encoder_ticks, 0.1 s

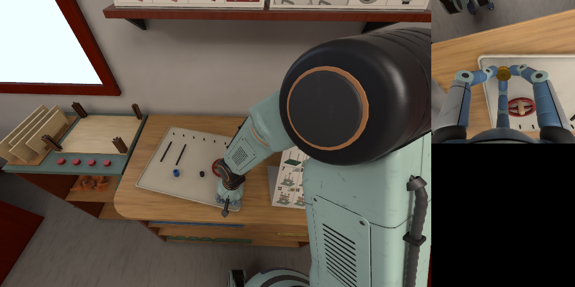R joints -29 25 132 -10 18 -10, 304 177 40, 1 0 -100, 66 76 1, 20, tips 0 -19 146, 18 10 147, -13 7 146. Torso joints 304. Base. Camera 46 214 701, 63 3 -77, 5 -100 0
1715,2330,3551,1935,2250,1929,20,0,-19,146,18,10,147,-13,7,146,304,0,0,2048

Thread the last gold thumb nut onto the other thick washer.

1717,2320,3551,1940,2260,1918,5,0,-8,141,0,0,137,3,1,137,304,0,0,2048
